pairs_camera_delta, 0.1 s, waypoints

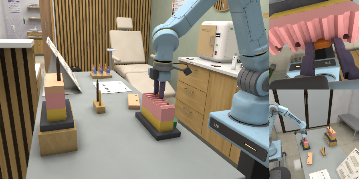R 94 16 766, -4 95 30, -36 -29 89, 31. Camera 360, 3 -95 -30

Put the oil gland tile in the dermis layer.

position x=+0 y=-1 z=+0 grip=-1
